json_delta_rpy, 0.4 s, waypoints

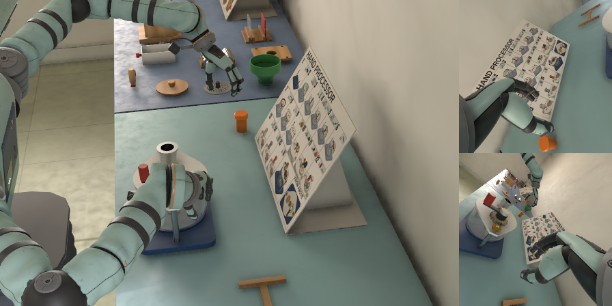R 470 -138 208, 13 23 -97, 48 84 26, 36, tips 12 15 105, 20 63 105, 5 64 106. L 577 380 181, 1 -1 -100, -82 57 -1, 55, tips 13 -5 105, 20 -73 105, 5 -73 105. Base. Camera 419 -1298 1082, 8 83 -55, 99 -12 -4

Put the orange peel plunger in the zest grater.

{"right": {"position": {"x": -0.1, "y": -0.1, "z": 0.0}, "rotation": {"roll": 0.1, "pitch": 0.0, "yaw": 0.0}, "thumb": {"thumb_x": 0.1, "thumb_y": -0.2, "thumb_z": 0.0}, "index": {"index_x": 0.0, "index_y": -0.6, "index_z": -0.1}, "middle": {"middle_x": 0.0, "middle_y": 0.1, "middle_z": 0.0}}, "left": {"position": {"x": 50.1, "y": 75.3, "z": -49.0}, "rotation": {"roll": 0.6, "pitch": 0.2, "yaw": 19.0}, "thumb": {"thumb_x": 0.1, "thumb_y": 0.3, "thumb_z": 0.0}, "index": {"index_x": 0.0, "index_y": 0.2, "index_z": 0.0}, "middle": {"middle_x": -0.3, "middle_y": 0.0, "middle_z": 0.0}}, "base": {"forward": 0.0, "left": 0.1, "turn_left": 0.0}}
